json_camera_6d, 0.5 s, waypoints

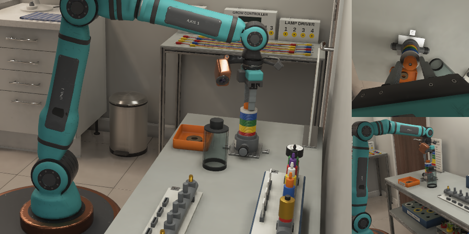R 238 -43 1902, -3 94 34, 13 34 -93, 46. Camera 767, 2 -94 -34
{"arm": {"position": [0.238, -0.043, 1.902], "rotation": [0.991, -0.019, 0.130, 0.128, 0.343, -0.930], "gripper": 0.046}}

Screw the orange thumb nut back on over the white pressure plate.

{"arm": {"position": [0.239, -0.043, 1.902], "rotation": [0.760, -0.208, 0.616, 0.650, 0.276, -0.708], "gripper": 0.046}}
